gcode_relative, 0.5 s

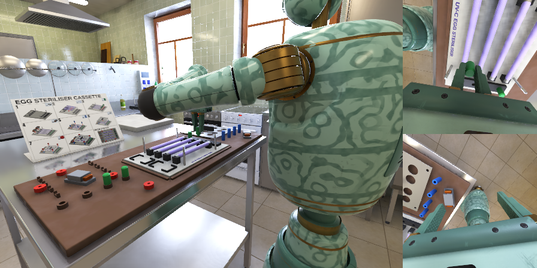R 425 -338 212, 0 0 -100, -57 -82 0, 110. L 444 131 129, 0 0 -100, 99 17 0, 19. Base. Camera -160 669 323, 71 -65 -26, -68 -73 -3

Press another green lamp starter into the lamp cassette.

T1 G91 G1 X0.1 Y-0.3 Z-0.1
T2 G91 G1 X4.6 Y-92.1 Z-11.0 A0.0 B0.0 C0.0 S0.5
